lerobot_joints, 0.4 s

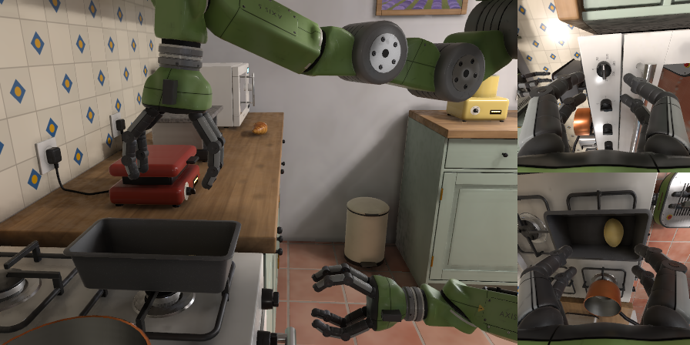R joints -26 63 27 23 130 134 -24, 664 83 1105, 12 5 -99, -99 0 -12, 90, tips 19 -53 147, 18 53 147, -18 53 147, -18 -53 146. L joints -63 -19 10 78 58 76 -93, 434 0 834, 100 0 0, 0 9 -100, 55, tips 18 36 146, 18 -36 146, -18 -36 147, -18 36 146. Torso joints 724. Camera 498 628 1278, 7 -95 -30, -100 -7 -1
{"right_j1.pos": -25.9, "right_j2.pos": 63.2, "right_j3.pos": 26.5, "right_j4.pos": 23.3, "right_j5.pos": 130.0, "right_j6.pos": 133.9, "right_j7.pos": -23.7, "right_grip.pos": 71, "right_thumb_x.pos": 18.8, "right_thumb_y.pos": -52.9, "right_thumb_z.pos": 146.8, "right_index_x.pos": 18.4, "right_index_y.pos": 52.8, "right_index_z.pos": 146.8, "right_middle_x.pos": -18.4, "right_middle_y.pos": 53.3, "right_middle_z.pos": 146.5, "right_ring_x.pos": -18.4, "right_ring_y.pos": -53.0, "right_ring_z.pos": 146.3, "left_j1.pos": -62.9, "left_j2.pos": -19.4, "left_j3.pos": 9.6, "left_j4.pos": 78.3, "left_j5.pos": 57.8, "left_j6.pos": 76.4, "left_j7.pos": -92.5, "left_grip.pos": 44, "left_thumb_x.pos": 18.0, "left_thumb_y.pos": 35.8, "left_thumb_z.pos": 146.4, "left_index_x.pos": 18.4, "left_index_y.pos": -35.6, "left_index_z.pos": 146.4, "left_middle_x.pos": -18.4, "left_middle_y.pos": -35.8, "left_middle_z.pos": 146.5, "left_ring_x.pos": -18.4, "left_ring_y.pos": 35.8, "left_ring_z.pos": 146.4, "t1.pos": 724.5}

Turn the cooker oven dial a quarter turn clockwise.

{"done": true}
